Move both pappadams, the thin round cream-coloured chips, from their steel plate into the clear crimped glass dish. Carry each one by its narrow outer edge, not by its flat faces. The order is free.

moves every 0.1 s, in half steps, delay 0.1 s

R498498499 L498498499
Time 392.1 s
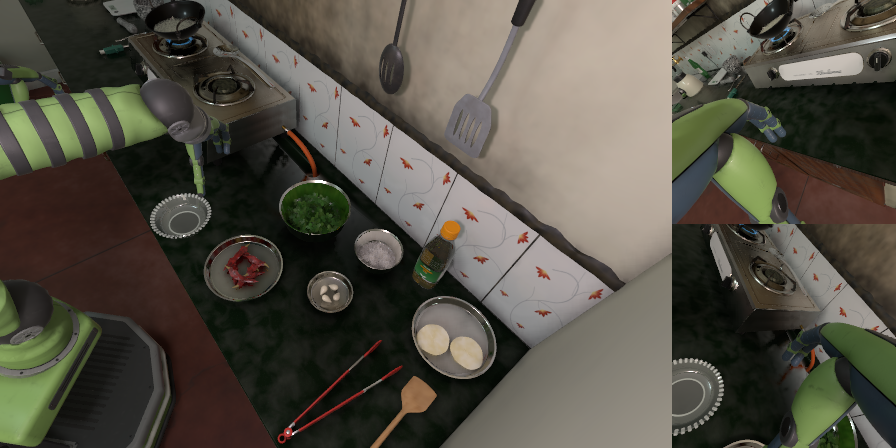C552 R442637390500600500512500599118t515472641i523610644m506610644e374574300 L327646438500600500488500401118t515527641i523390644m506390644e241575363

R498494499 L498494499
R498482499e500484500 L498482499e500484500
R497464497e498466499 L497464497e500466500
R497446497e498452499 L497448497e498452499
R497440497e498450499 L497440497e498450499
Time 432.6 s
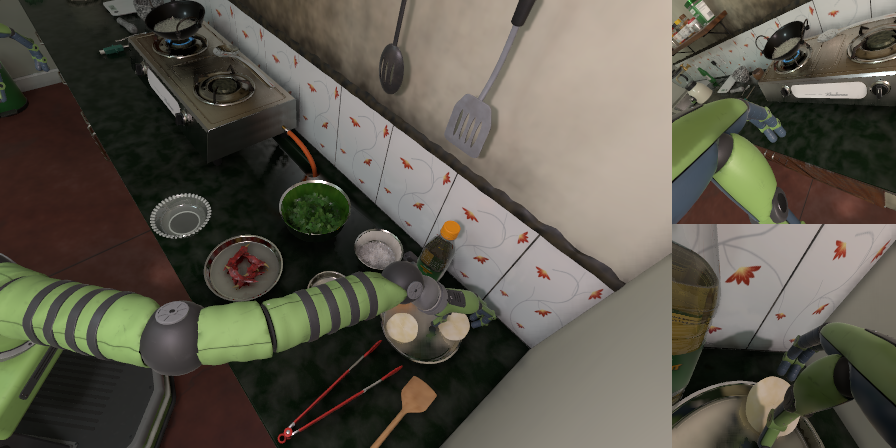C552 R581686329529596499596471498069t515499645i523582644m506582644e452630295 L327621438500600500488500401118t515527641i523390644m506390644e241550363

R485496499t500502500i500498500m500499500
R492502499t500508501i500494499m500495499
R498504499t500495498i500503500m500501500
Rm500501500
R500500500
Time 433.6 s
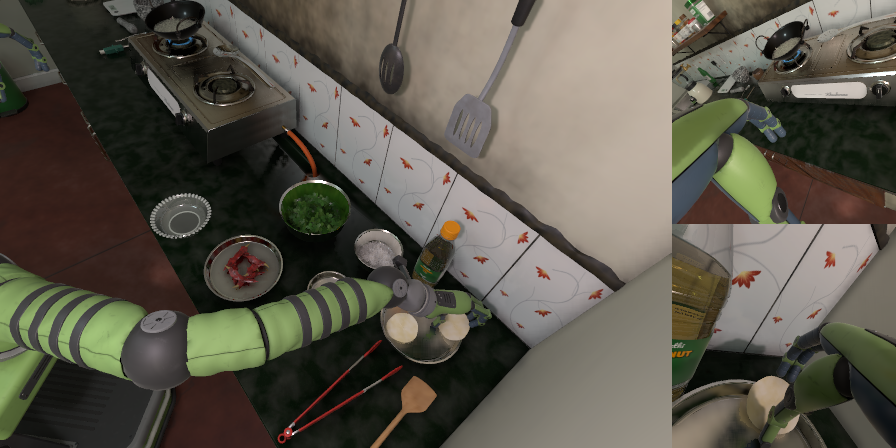C552 R580687329537593499593463498062t515503645i523579643m506580643e449627290 L327621438500600500488500401118t515527641i523390644m506390644e241550363

R503500499501498503500t500501500i500500501m500500501
Rt499503500i500499500m500499500
R499498497500500500500t499500500
R498498499t500501500m500499499
Rt500502501i500498500m500499500
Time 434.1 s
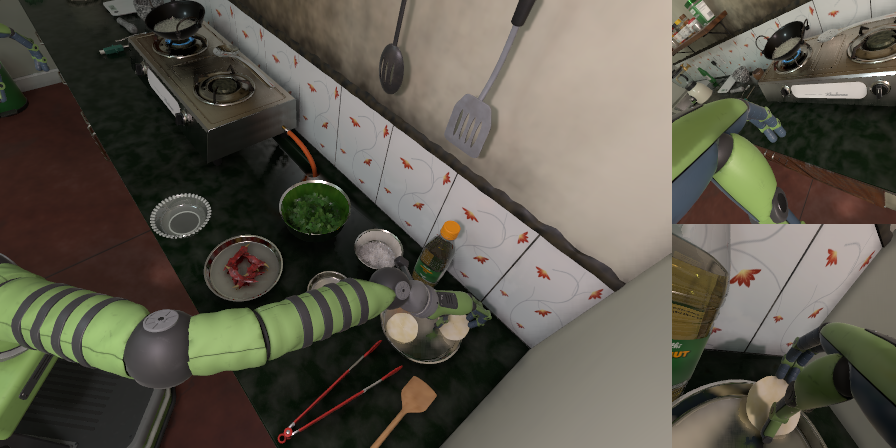C552 R580687329536593499593464499055t515507646i523576644m506577643e450627290 L327621438500600500488500401118t515527641i523390644m506390644e241550363

R498498499
Rt500502500
Rt500502500
hold
hold
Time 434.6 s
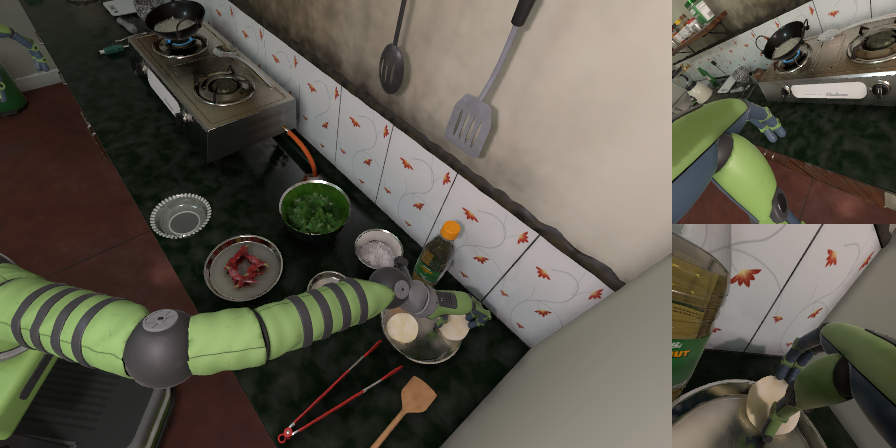C552 R580687329536593499593464499053t515508646i523575644m506577644e450627290 L327621438500600500488500401118t515527641i523390644m506390644e241550363

R499496497501500492500t500501500
R499496497501500484500i500501500
R499496497500500481500t500500501
R500496500499500483500t500499500
R504496501
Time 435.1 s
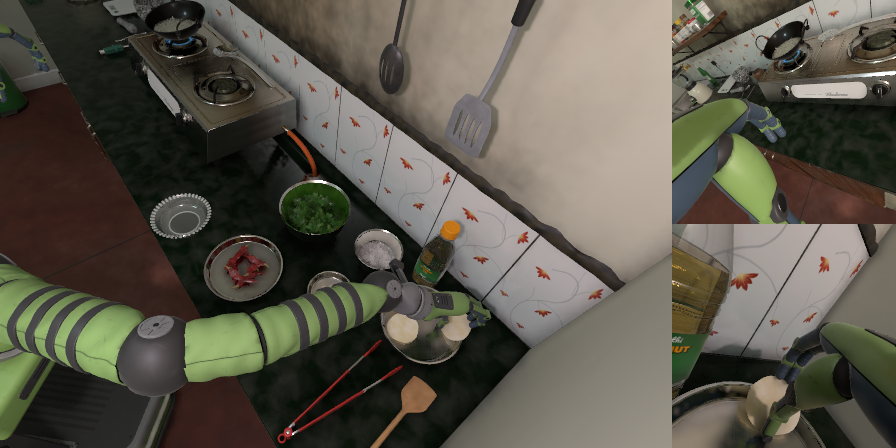C552 R581687329544590499590456499054t515508646i523576644m506577644e449627288 L327621438500600500488500401118t515527641i523390644m506390644e241550363

R504498499501500498500i500499500
R503498499t500499500m500499500
hold
hold
hold
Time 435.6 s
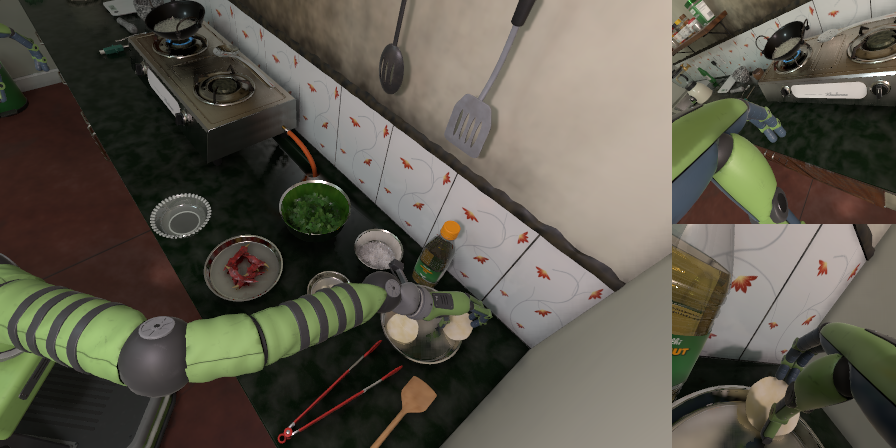C552 R581687329546589499589454499054t515506646i523575644m506576644e449627288 L327621438500600500488500401118t515527641i523390644m506390644e241550363

R494498498500500506500t500498499i500502500m500501500
R492496498500498513500t500497499
Rm500501500
Rt500497499
Rt500499500
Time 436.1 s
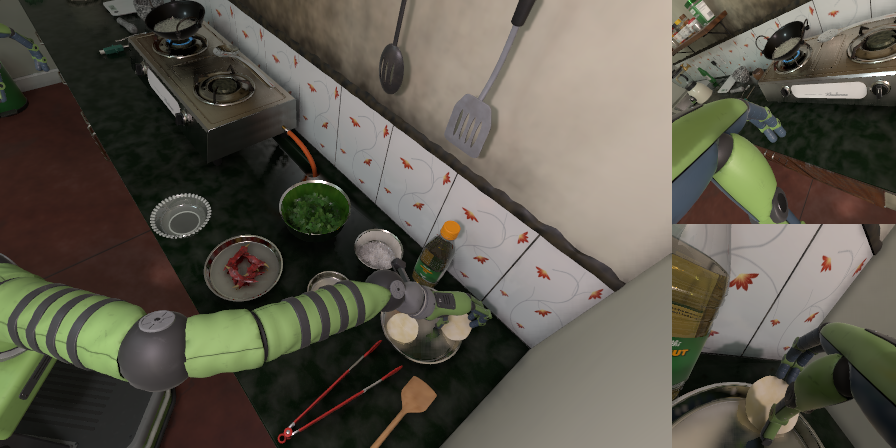C552 R580687329541591500591459499057t515505646i523577644m506577644e449626289 L327621438500600500488500401118t515527641i523390644m506390644e241550363

hold
hold
R498498499500502506500t500498500i500502500m500502500
R500498500501500511500
R500498500501500511500
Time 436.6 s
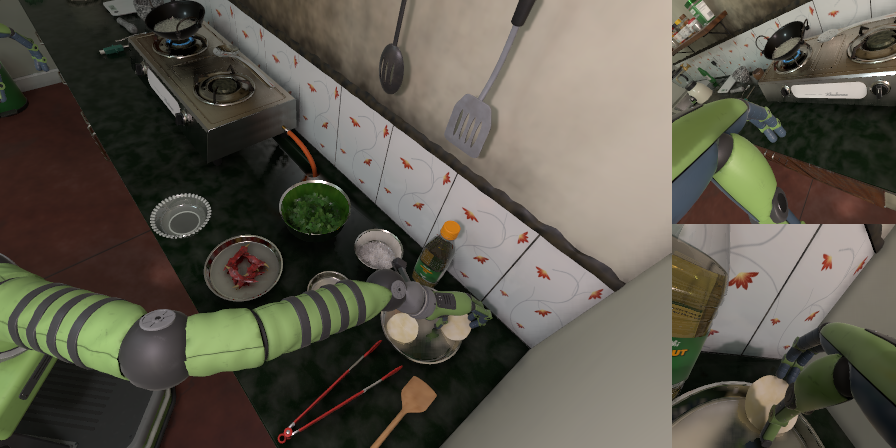C552 R580687329538593500593462499061t515503646i523578644m506578644e449626291 L327621438500600500488500401118t515527641i523390644m506390644e241550363

R498498499
hold
hold
hold
R496496499500500494500t500502500i500497500m500497500
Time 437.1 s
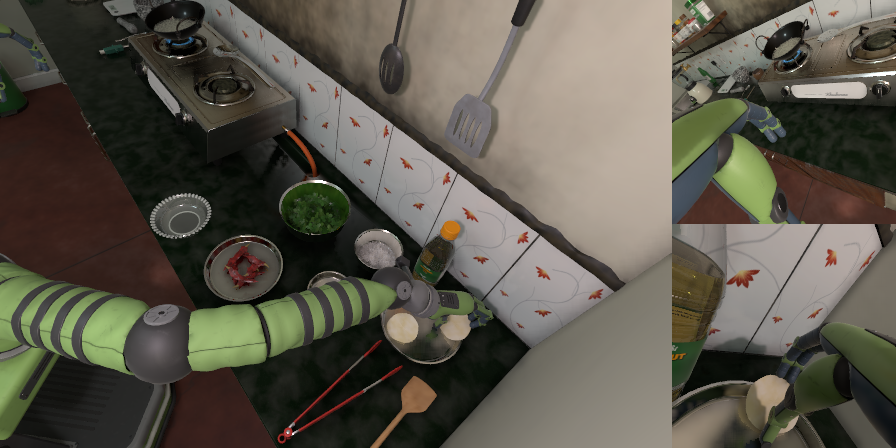C552 R580687329535594500594465499062t515502646i523579644m506579644e450626291 L327621438500600500488500401118t515527641i523390644m506390644e241550363

R495496503499500489500t500504500i500495500m500495500
R495498503t500504500i500495500m500495500
Rt500505501i500496500m500496500
Ri500498500m500499500
R499498497m500499500
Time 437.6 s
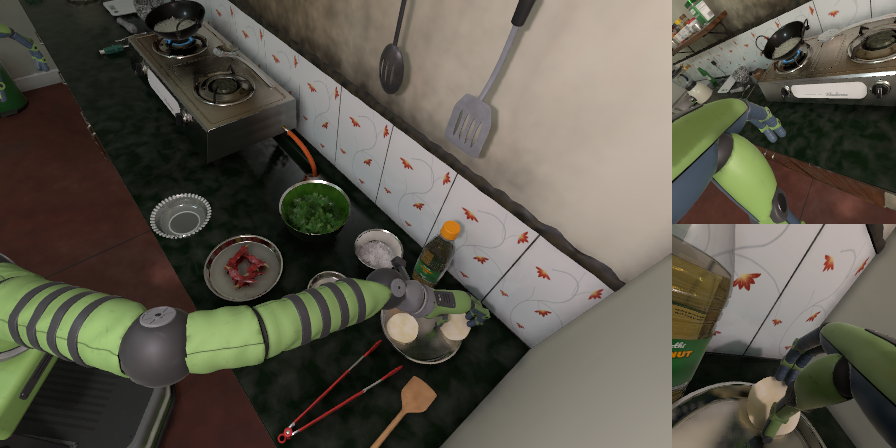C552 R580687330540592499592460499050t515508646i523573644m506573644e449625290 L327621438500600500488500401118t515527641i523390644m506390644e241550363

Rt500500499
Rt500501500i500499500m500499500
Ri500498500m500499500
Ri500499500
hold
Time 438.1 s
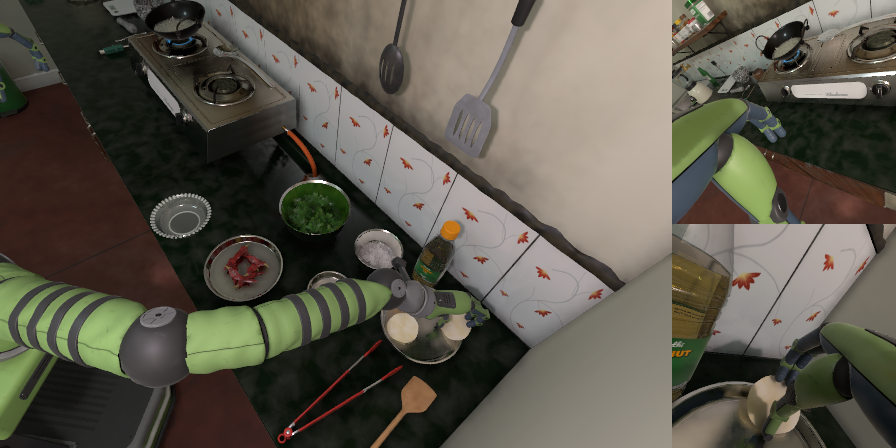C552 R580687330539592499592461499047t515509646i523571644m506572644e449625290 L327621438500600500488500401118t515527641i523390644m506390644e241550363

Ri500501500
hold
hold
R494496498499500496500
R489496496501500490500
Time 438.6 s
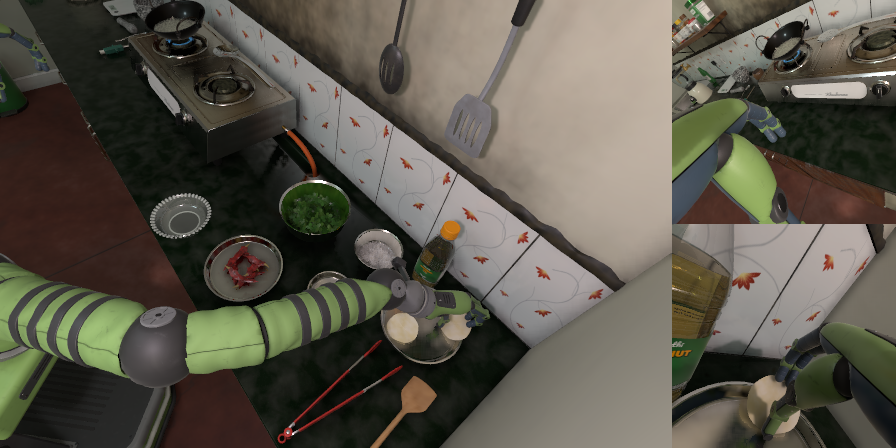C552 R580687330540592499592460499047t515510646i523572644m506572644e449625290 L327621438500600500488500401118t515527641i523390644m506390644e241550363

R486498498502500488500
R486498498501500490500
R492498499499500489500
R496498499500500487500
R500498500501500485500
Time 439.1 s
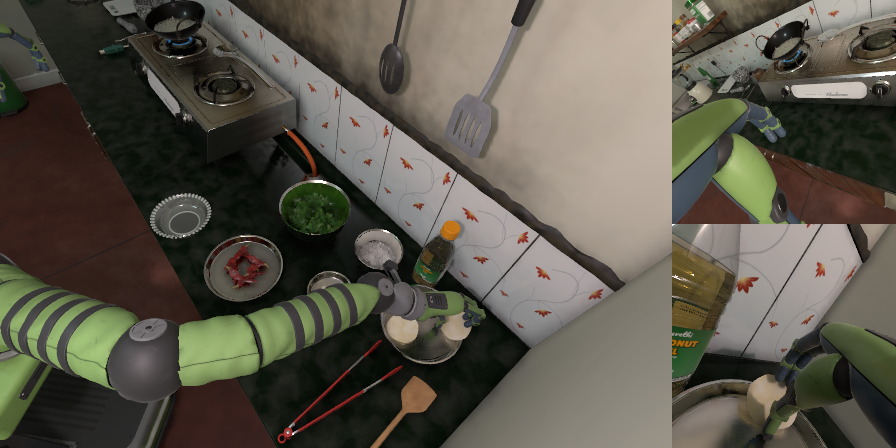C552 R579687329548588499587452499047t515510646i523572644m506572644e447625285 L327621438500600500488500401118t515527641i523390644m506390644e241550363

R503496499499500483500
R503498499499500483500
R503498499499500483500
R503498499501500485500
R504498499501500485500
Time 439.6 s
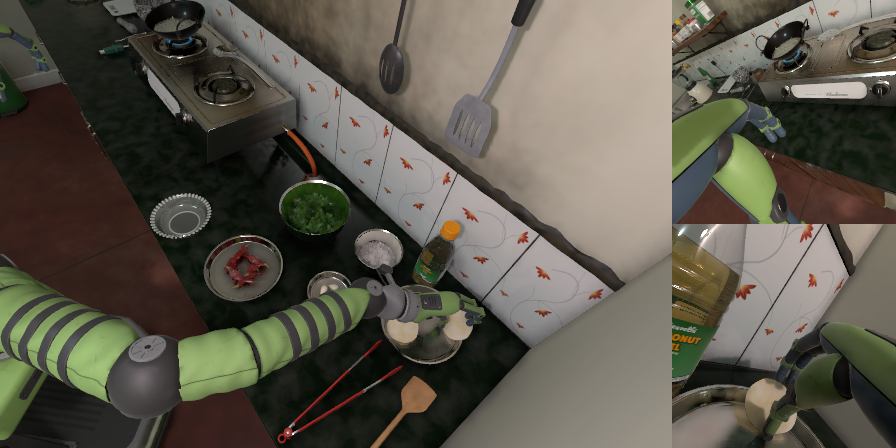C552 R580686329558581499581442499047t515510646i523572644m506572644e447629282 L327621438500600500488500401118t515527641i523390644m506390644e241550363

hold
R503498497500500494500t501500499
hold
hold
hold
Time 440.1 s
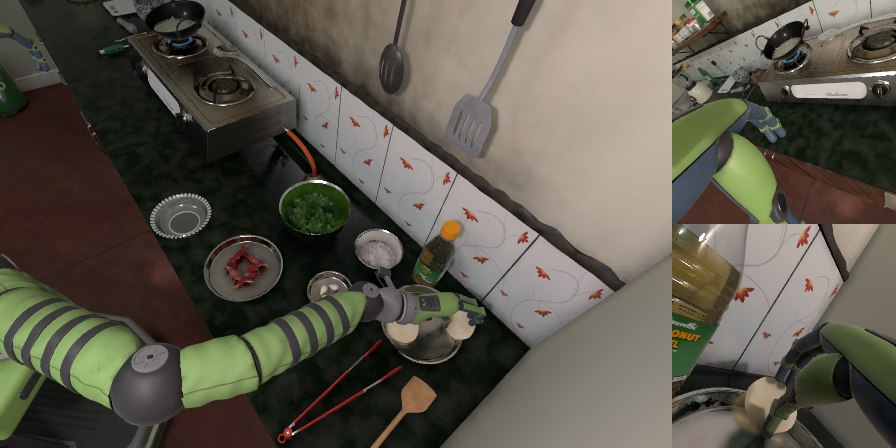C552 R581686329562578499578438499045t516512646i523572644m506572644e447633280 L327621438500600500488500401118t515527641i523390644m506390644e241550363

Rt499497500
Rt499497500
Rt499498500
R499498502
R499500502501500504500
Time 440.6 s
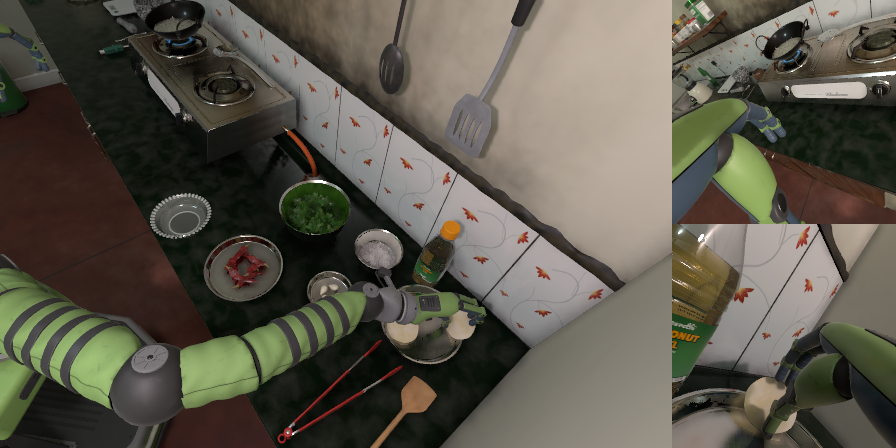C552 R581685329563578499578437499047t515510646i523572644m506572644e447633280 L327621438500600500488500401118t515527641i523390644m506390644e241550363

R501500503499500510500
R504500501499500515500t500498499
R506498502500500519500
R506496500501500523500
R504494499500500525500
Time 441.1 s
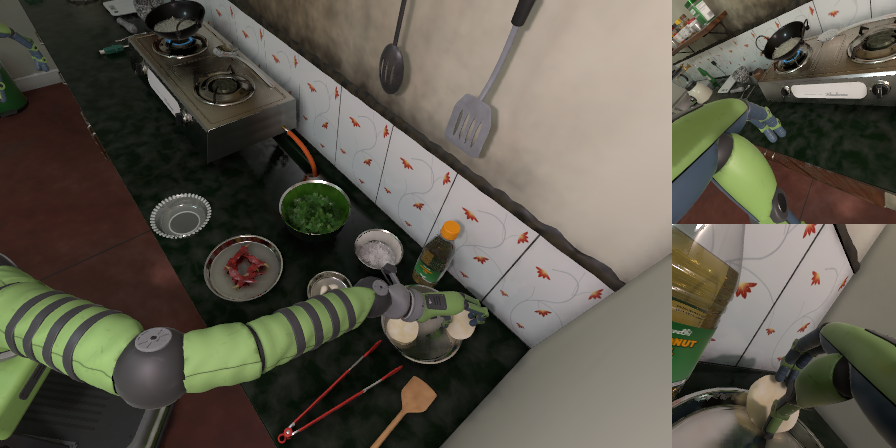C552 R582686330554584499584446499046t514511646i523572644m506572644e448629284 L327621438500600500488500401118t515527641i523390644m506390644e241550363

R506492500500500525500t501497499
R506492500500500525500
R508492501500500525500
R506492500502500526500t500498500
R504494499500500525500t499499500
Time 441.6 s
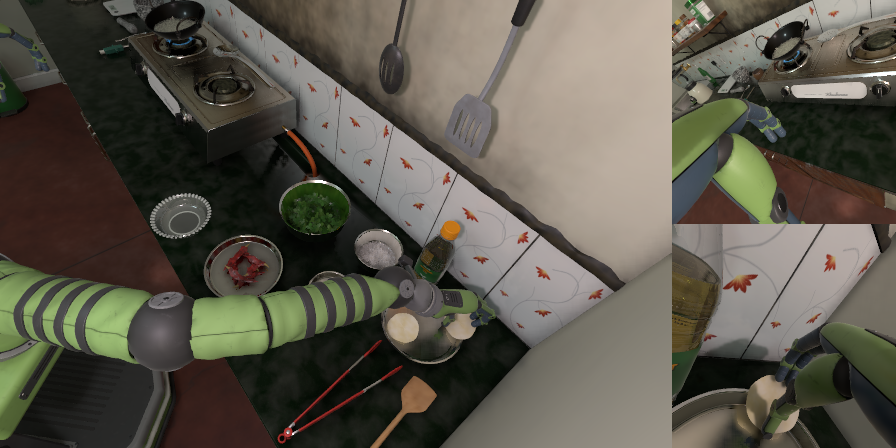C552 R583686330536593499593464499046t516510646i523572644m506572644e450624295 L327621438500600500488500401118t515527641i523390644m506390644e241550363

R504494499501500521500
R502498501501500517500
R500498500501500511500
R498498499500500506500
hold
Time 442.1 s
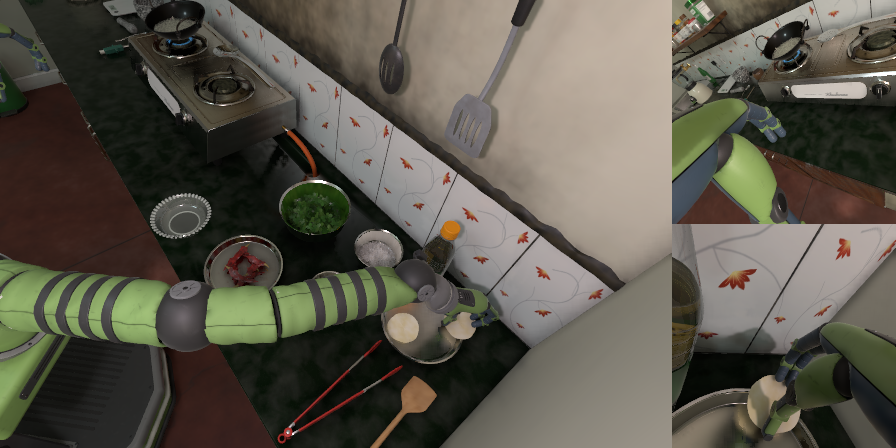C552 R583686330522598500598478499048t515509646i523572644m506572644e453631304 L327621438500600500488500401118t515527641i523390644m506390644e241550363

hold
hold
Rt500494499i500506500m500507500
R498496499t500489498i500511500m500514499
R496498501t500487498i500513500m500517499
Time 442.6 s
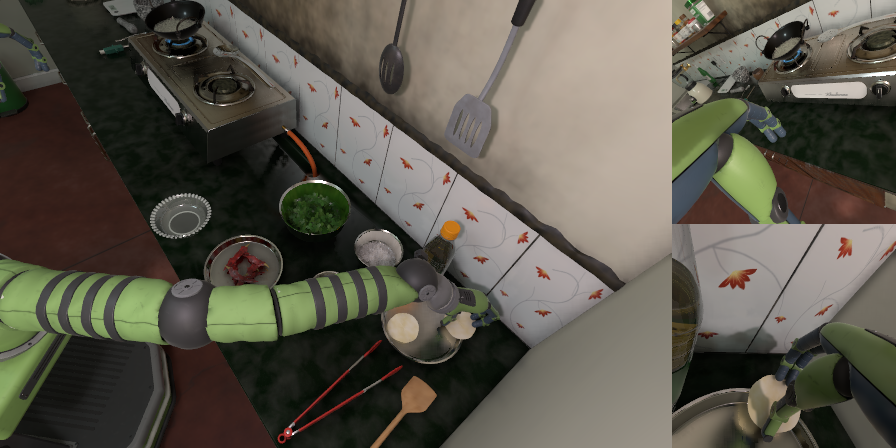C552 R583686330521598500598479499059t515505646i523578644m506579644e454632305 L327621438500600500488500401118t515527641i523390644m506390644e241550363

Rm500509500
R492500499m500502501
R492500498
R492502498m500499500
R494502498
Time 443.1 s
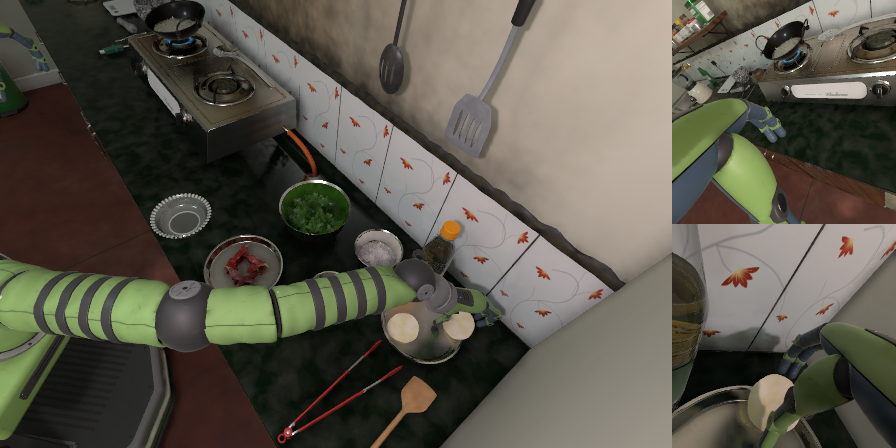C552 R583686330521598500598479499076t514496644i523586644m506587644e453631304 L327621438500600500488500401118t515527641i523390644m506390644e241550363

R494504500
R492504499
R494502500
R496500499
R498500499
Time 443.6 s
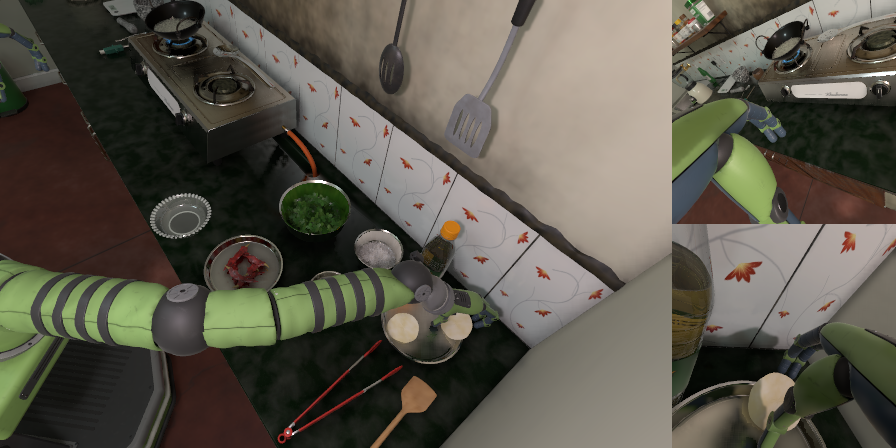C552 R582688330521598500598479499076t514495644i523586644m506587644e453630302 L327621438500600500488500401118t515527641i523390644m506390644e241550363

hold
hold
hold
R490488499499500489500t500505501i500494500m500494500
R484482497499500477500t500511502i500489500m500489500
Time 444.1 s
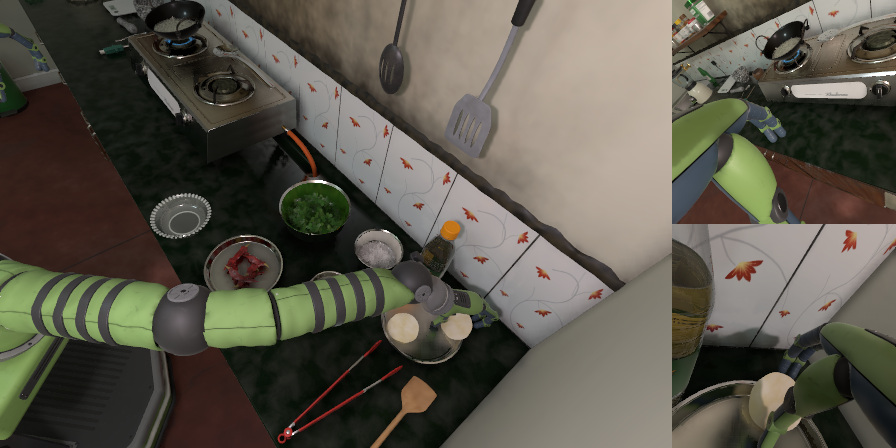C552 R582688330521598500598479499076t514496644i523586644m506587644e453630302 L327621438500600500488500401118t515527641i523390644m506390644e241550363

R478484495498500468500t500512502i500488500m500488500e474436445
R478494497500500468500t500503501i500498500m500499500
R479500499500500473500t501512502i499493499m500496499
R483498501501500477500t500503500i500497500m500496500
R485498501501500484500t500508501i500494499m500496499
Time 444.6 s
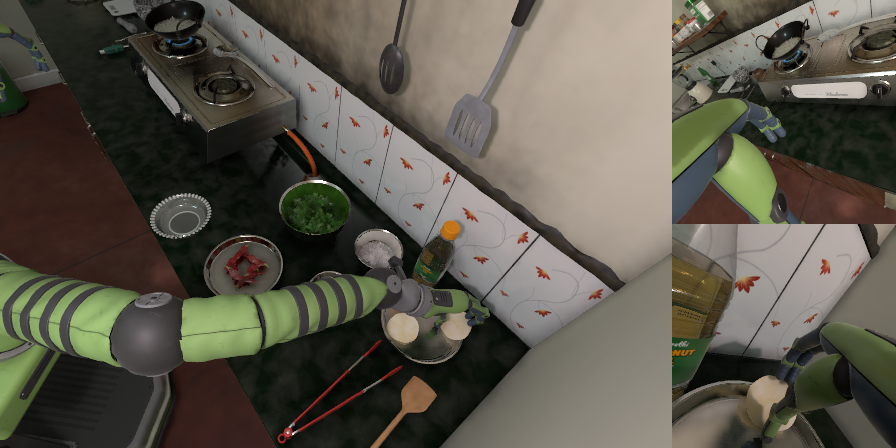C552 R579686330543590499590457499049t515510647i523573643m506575643e448619292 L327621438500600500489500401118t515527641i523390644m506390644e241550363

R489500501501500490500t500498499i501500500m500499500
R490500499500500494500m500499500
R492500499500500494500i500502501
R494500498
R498500499
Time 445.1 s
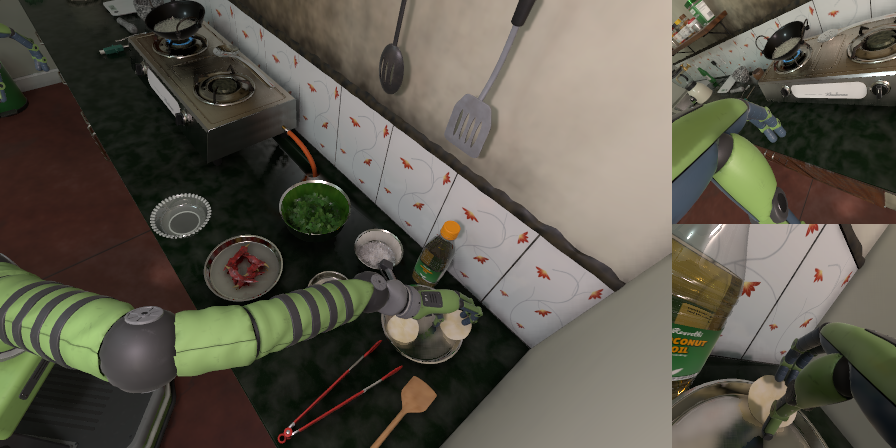C552 R577686330550587499586450499047t515510646i523572644m506572643e447620287 L327621438500600500488500401118t515527641i523390644m506390644e241550363

R502498501501500498500
R506498500501500496500
R507498498501500492500
R507496498500500487500
R505496497499500483500
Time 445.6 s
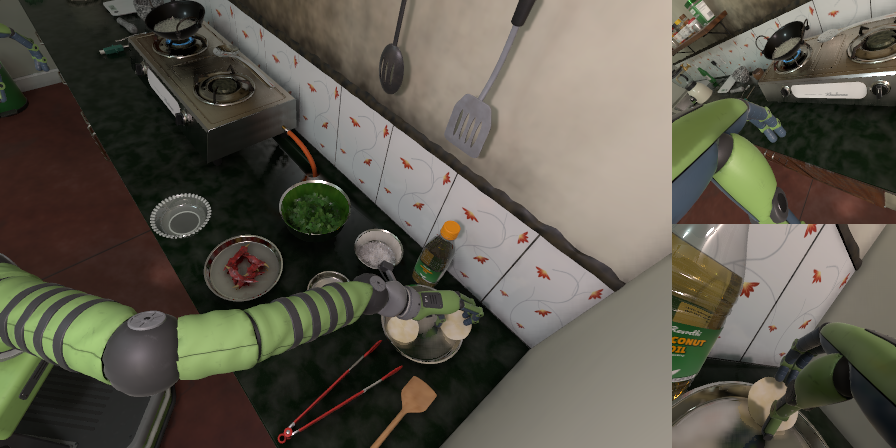C552 R579686330553585499585447499047t515510646i523572644m506572643e447621287 L327621438500600500488500401118t515527641i523390644m506390644e241550363

R504496499499500483500
R504498499499500483500
R504498499500500481500
R503498499501500484500
R503498499501500485500
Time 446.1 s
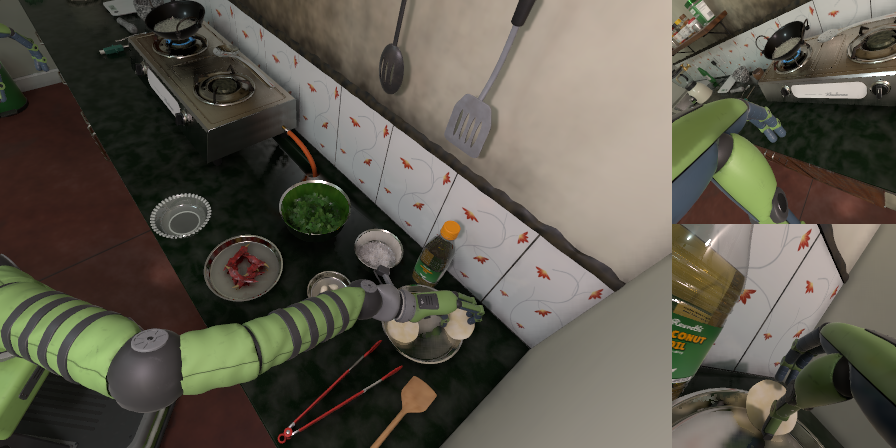C552 R581685330565576499576435499047t515510646i523572644m506572643e447629282 L327621438500600500488500401118t515527641i523390644m506390644e241550363

hold
hold
R498498499t500499500
hold
hold
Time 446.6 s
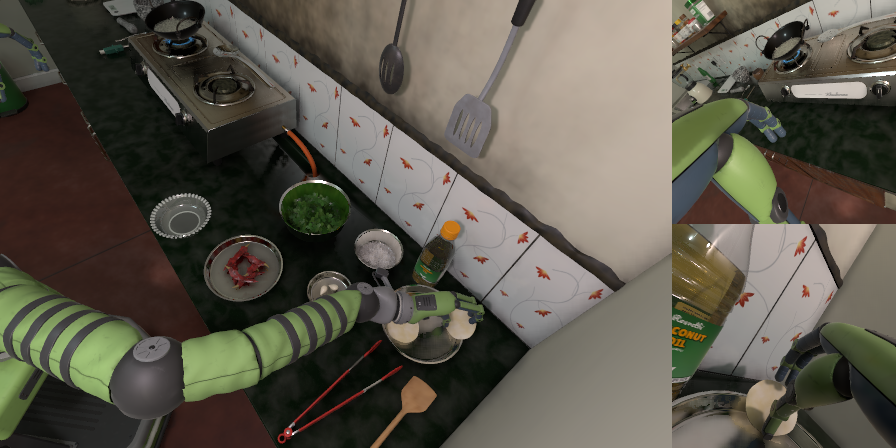C552 R581685330567574499574433499047t515510646i523572644m506572643e447631282 L327621438500600500488500401118t515527641i523390644m506390644e241550363

R503498499500500506500
R504498499501500515500
R507500498500500519500
R505498497499500521500
R505498497499500523500t500498500
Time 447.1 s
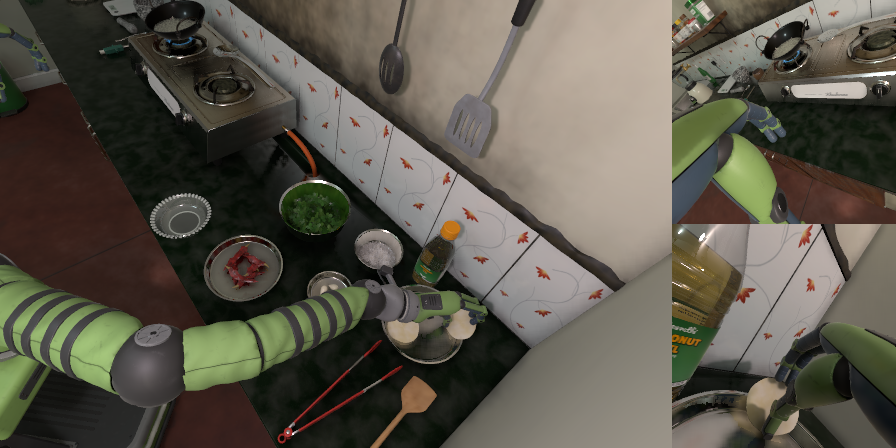C552 R582686330559581499581441499046t515511646i523572644m506572643e448626286 L327621438500600500488500401118t515527641i523390644m506390644e241550363

R506496500500500525500
R507494498500500525500
R509492499500500525500e510490545
R509492499500500525500
R508492501502500526500t500502500i500498499
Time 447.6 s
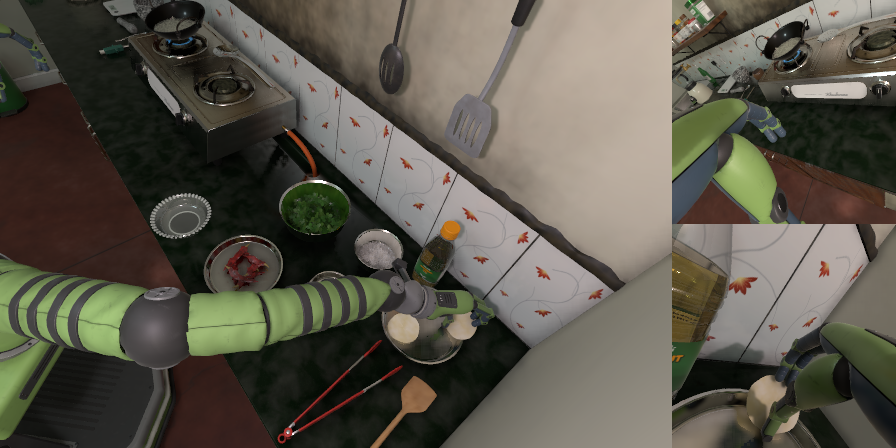C552 R583686329542591499591458499049t515508646i523572644m506572643e450621297 L327621438500600500488500401118t515527641i523390644m506390644e241550363

R506492502502500526500t500507501i500495499m500498500
R506494502500500525500t500511501i499493498m500497499
R506494500499500523500t500499500i500502501m500501501
R504498501500500519500t500495499m500502501
R503498499501500515500
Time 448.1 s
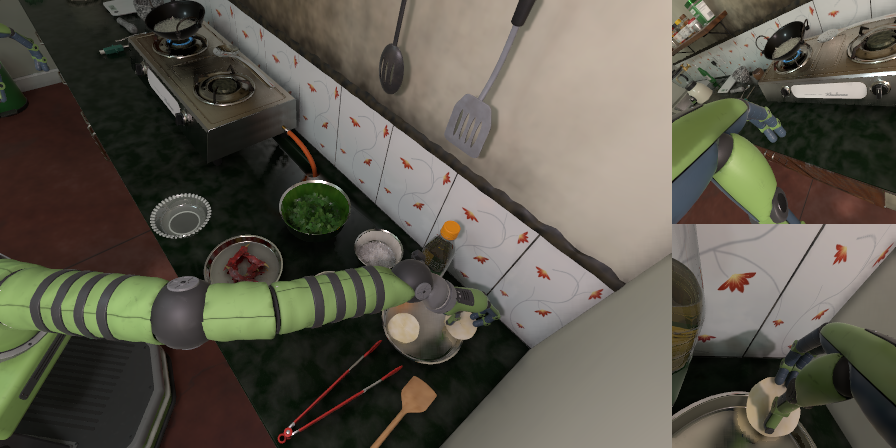C552 R584685330525597499597475499041t515514647i523569643m506571643e453628304 L327621438500600500488500401118t515527641i523390644m506390644e241550363

R499500497501498511500
hold
R497498497499500502500
R498498499
hold
